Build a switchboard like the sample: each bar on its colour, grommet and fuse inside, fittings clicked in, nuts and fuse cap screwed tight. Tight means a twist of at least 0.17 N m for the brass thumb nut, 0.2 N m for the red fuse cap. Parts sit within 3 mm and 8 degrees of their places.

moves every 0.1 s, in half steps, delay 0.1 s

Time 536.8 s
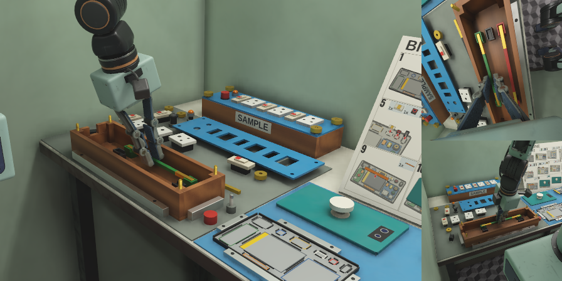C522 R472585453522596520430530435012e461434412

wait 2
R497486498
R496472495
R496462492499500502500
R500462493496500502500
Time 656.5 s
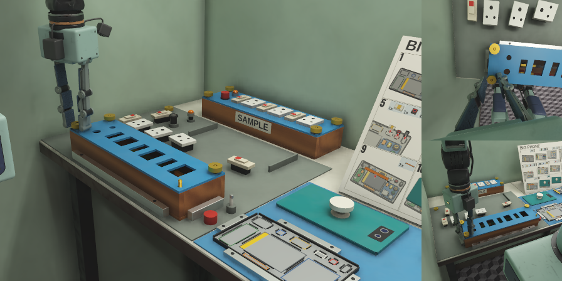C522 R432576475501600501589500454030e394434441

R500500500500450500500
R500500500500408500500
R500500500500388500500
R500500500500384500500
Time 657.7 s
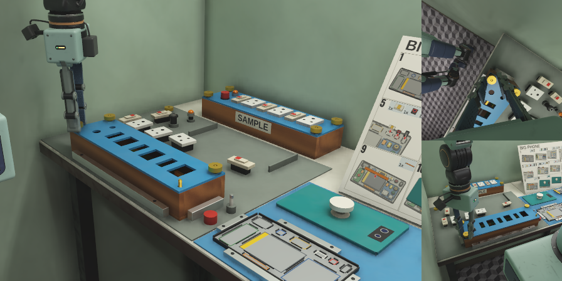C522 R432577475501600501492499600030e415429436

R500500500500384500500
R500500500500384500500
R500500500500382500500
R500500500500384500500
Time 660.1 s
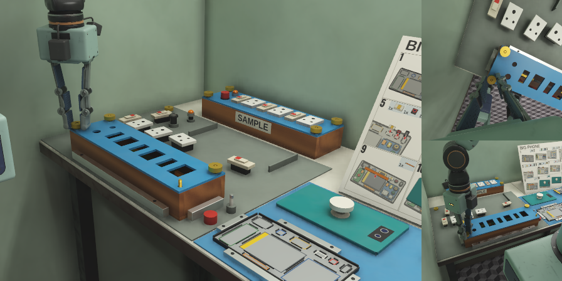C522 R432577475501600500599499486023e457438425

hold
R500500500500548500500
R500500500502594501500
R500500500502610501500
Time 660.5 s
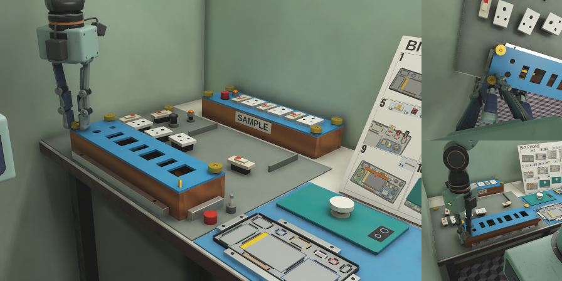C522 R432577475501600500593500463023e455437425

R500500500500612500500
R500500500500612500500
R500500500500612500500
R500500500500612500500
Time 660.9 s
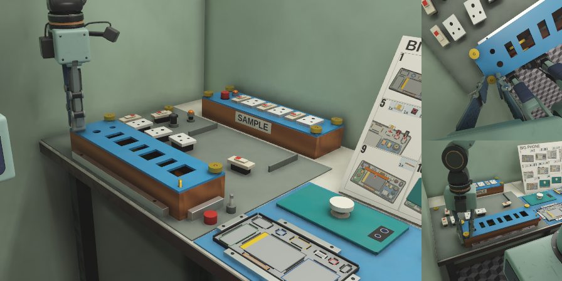C522 R432577475500600501535501406022e446433428

R500500500500612500500
R500500500500610500500
R500500500500610500500
R500500500500612500500
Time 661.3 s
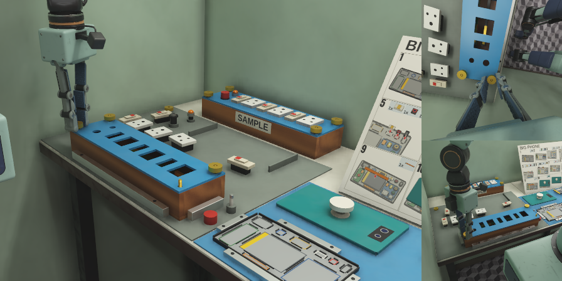C522 R432577475500600501453501412022e438431430

R500500500500614500500
R498500499500612500500
R498500499500610500500
R498500499500612500500
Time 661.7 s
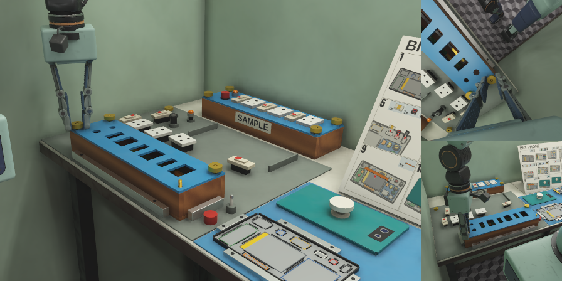C522 R432577475500600501403501476022e431430432

R498500499500612500500
R498500499500612500500
R498500499500612500500
R498500499500610500500
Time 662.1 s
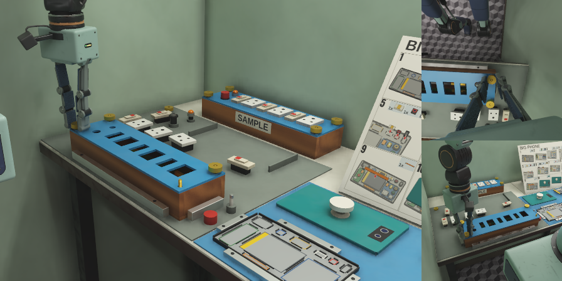C522 R432577475501600500418500557022e423429434

R498500499500610500500
R498500499500612500500
R498500499500612500500
R498500499500612500500
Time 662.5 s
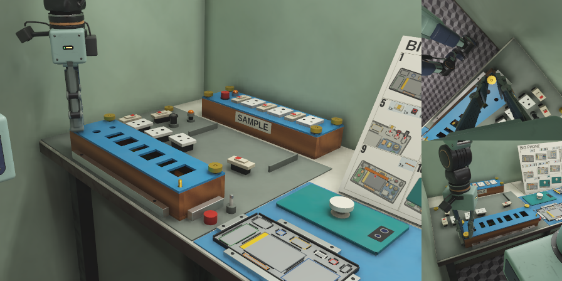C522 R432577475501600500488500599022e416429435

R498500499500610500500
R498500499500612500500
R498500499500610500500
R498500499500612500500
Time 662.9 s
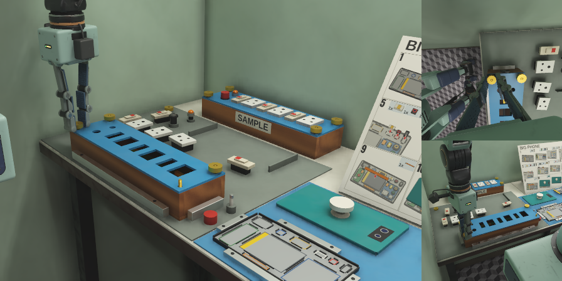C522 R432577475500600500565500576022e409431437

R500500500500612500500
R500500500500612500500
R500500500500602500500e453514511
R500500500501564498500
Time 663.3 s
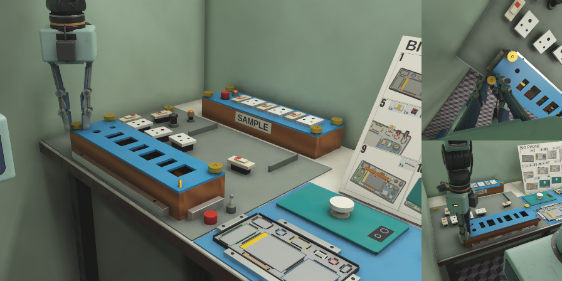C522 R432577475500600501600500503021e401433439

R500500500500526497500
hold
hold
R500500500500532500500
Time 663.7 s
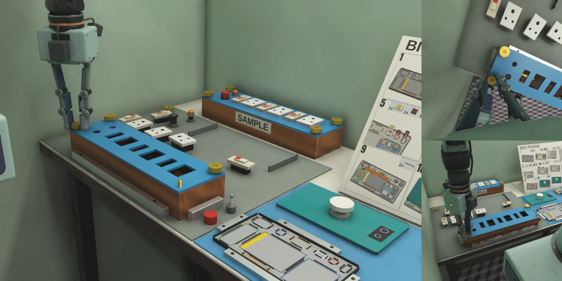C522 R432577475501600501599499484021e396434440

R500500500500556500500
R500500500500544500490
hold
hold
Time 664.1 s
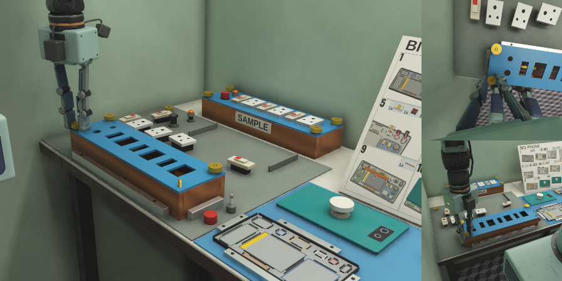C522 R432577475501600501591500458023e394435441

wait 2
R498500499500502500510
R498500499500502500507
hold
R500500500500500500500
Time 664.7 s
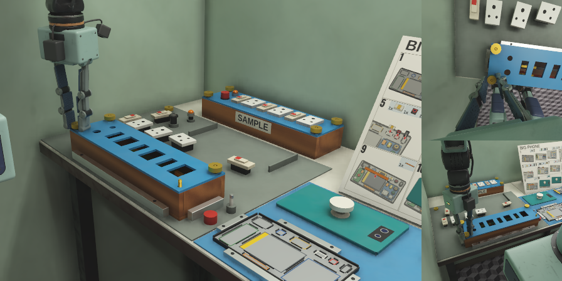C522 R432577475501600501591500458029e393435441

R502500501
hold
hold
hold
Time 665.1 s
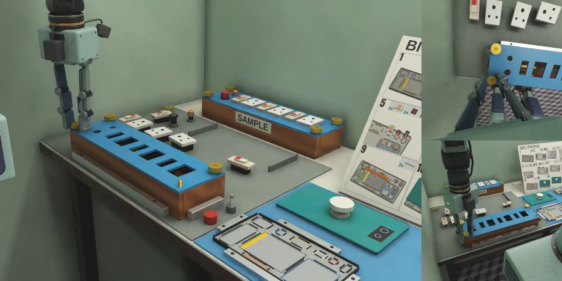C522 R432577475501600501591500458030e393435441

R500486500
R504472505500492500500
R514468522502468501500
R526474543503438500504
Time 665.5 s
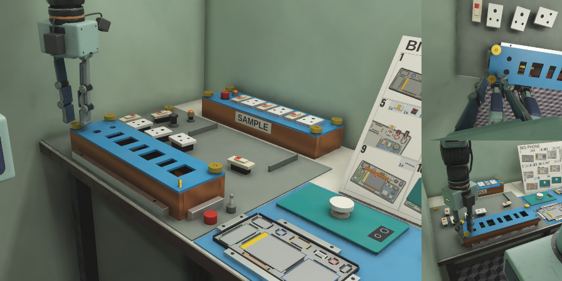C522 R433573476501600501593500463030e393434439

R533484553503414500500
R532492552504400501500
R533496551506392499500
R529498548505392496500
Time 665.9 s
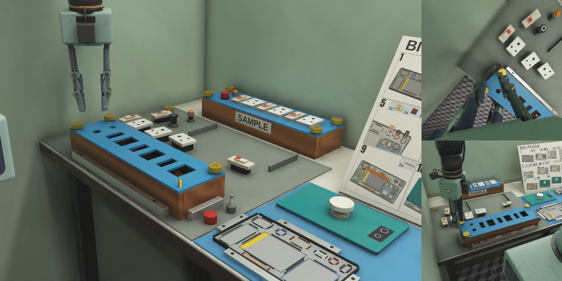C522 R440570487499600503596500528034e402433440

R526500546505392496500
R526500543505392496500
R527500541506390495500
R524500539506392495500
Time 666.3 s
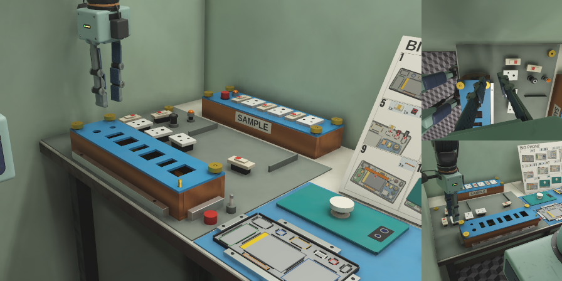C522 R446570497499600505545496589034e413435443

R524500539506392495500
R524500542505390493500
R524500542506392492500
R526500543506392492500
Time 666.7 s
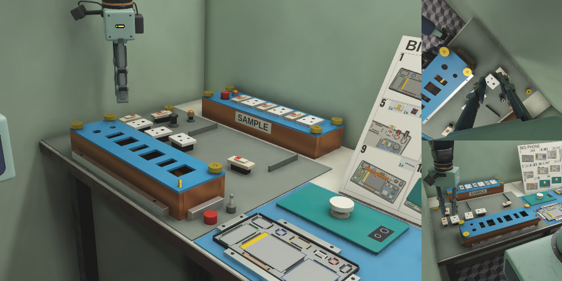C522 R451570505498600507466493594034e423437444

R529500543506392492500
R528500547507392490500
R530500551507390490500
R532500552507396490500
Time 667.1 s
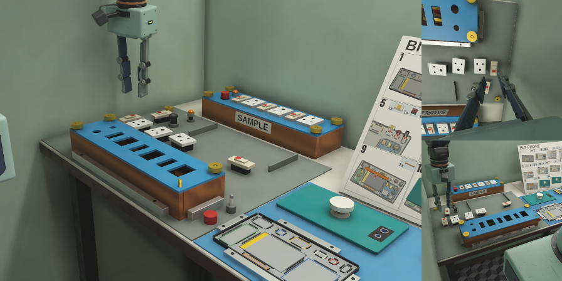C522 R457570515498599510408494539034e434441446

R531500549507414490500
R528500547507434493500
R526500543505462496500
R529502545506486499500
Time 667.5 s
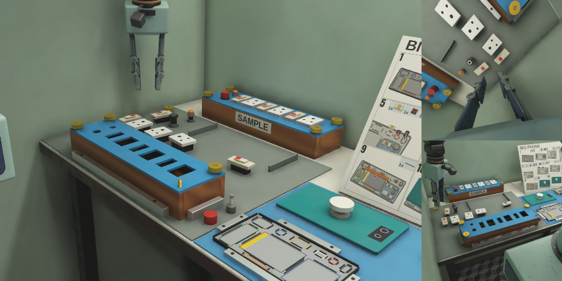C522 R464570526497599513402500481034e444448448

R536514563507496500500
R546532577507500500500
R539556562
R522568535503500500500
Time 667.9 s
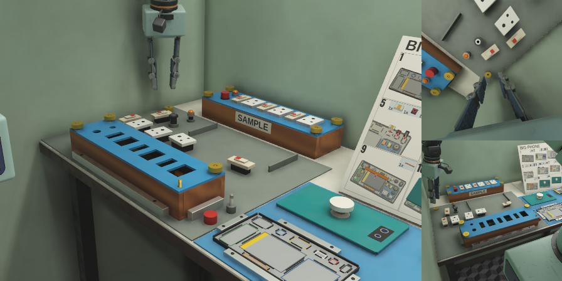C522 R472575540497599516403500478034e449460454

R508556516
R501534506
R500514500
R501506498
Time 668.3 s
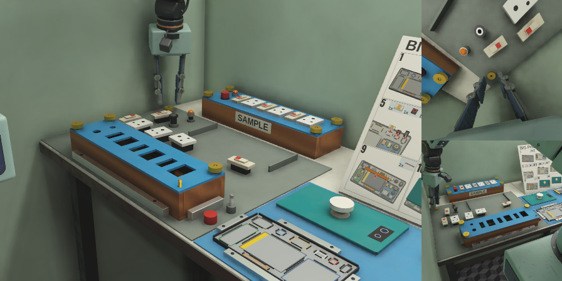C522 R474585543497599517403500477034e452471459

hold
hold
hold
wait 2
R498508499
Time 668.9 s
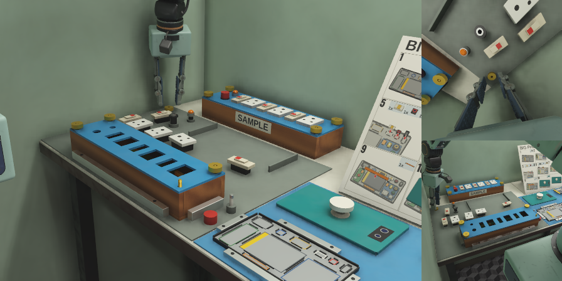C522 R474585542497598517403501478034e452471459

R498516499
R500522500
R500518500
R500512500
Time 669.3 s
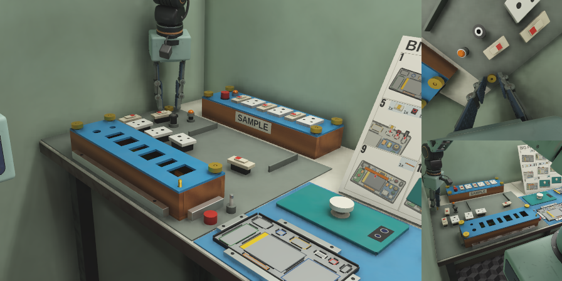C522 R474589542497598517403501478034e452473459

hold
hold
R500498500502500501481
hold
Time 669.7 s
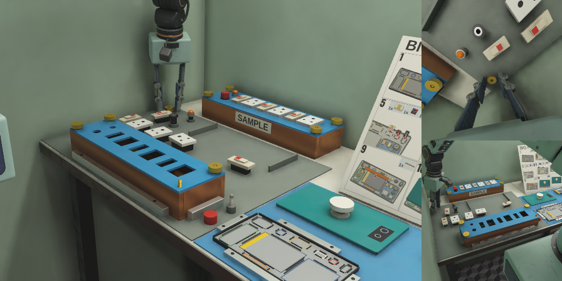C522 R474590542497598517403501477034e452474460

hold
hold
hold
hold
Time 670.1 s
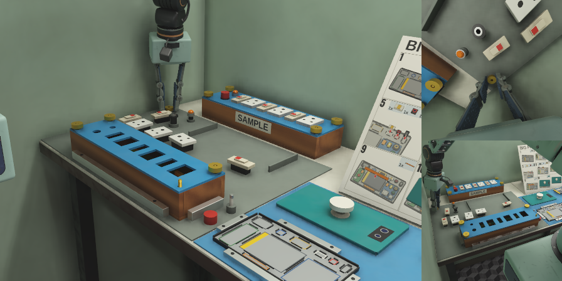C522 R474589542496598518403500478023e452473459

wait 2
R500486500
R500468493498498499500
R504450464498490499500
R508444430498480499500
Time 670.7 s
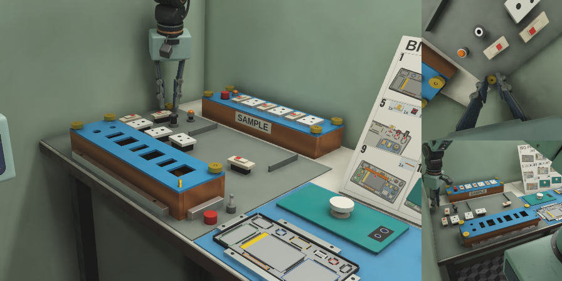C522 R474586542497598517403501477023e452471459

R512452401497472500500
R512468383496466499500
R515482376496462499500
R516486371496462499500
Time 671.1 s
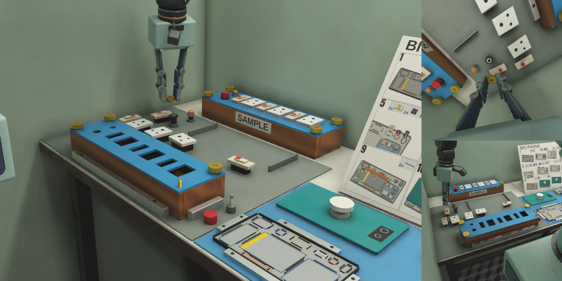C522 R476577522495599516409502459023e456454445

R516488371496462502500
R515490373496462502500
R514490370496460502500
R514490370497460500500
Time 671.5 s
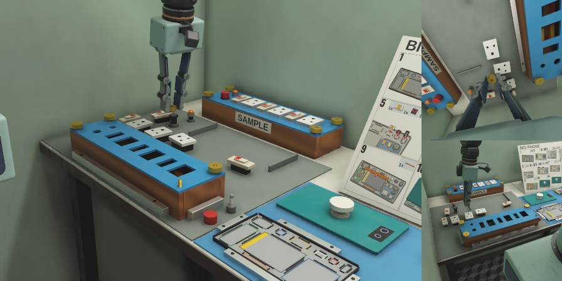C522 R480574494492599512424501435023e462443427

R515490373497462500500
R516490371496462502500
R518488372498462503500
R516488374498462503500
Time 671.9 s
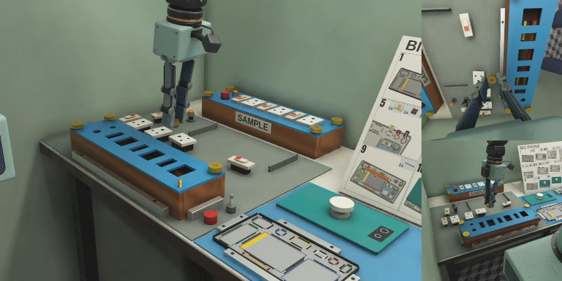C522 R483572466489599508447500415023e464436409

R516490371498462503500
R515490373500462503500e488480430
R516492374500462503500e486484433
R515496380499464504500
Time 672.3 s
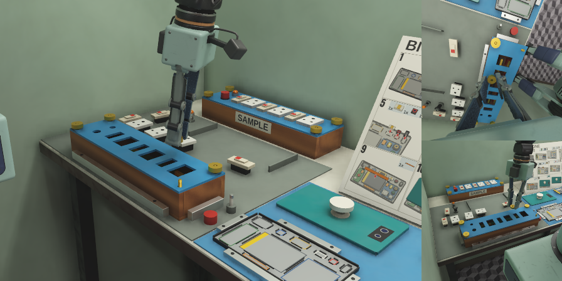C522 R486569438485599504472500404023e462431392

R511502402498470503500
R508508430499478502500
R504514464499488502500
R502516487
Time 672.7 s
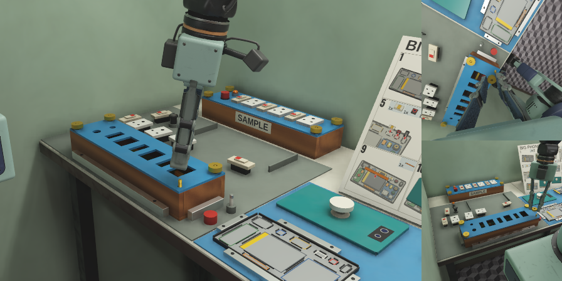C522 R489569417483598501495500400023e461430380

R501512498
hold
hold
hold
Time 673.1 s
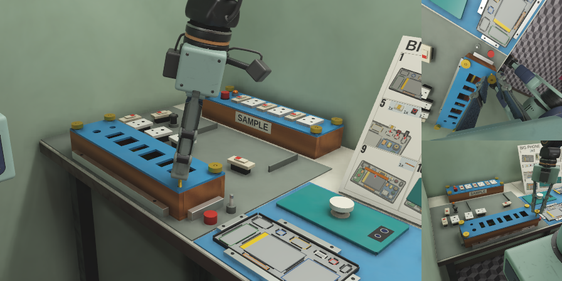C522 R489572415482598500496499400023e463432380

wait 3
R503504500501500498500
R503506500
R500510500501500498500
R500510500
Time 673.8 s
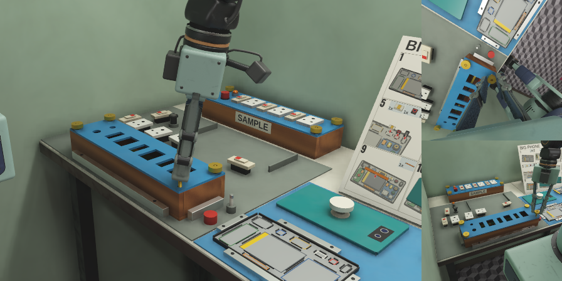C522 R489573415483599501496500400023e463432380

R500506500
hold
hold
R500506500
R500512500
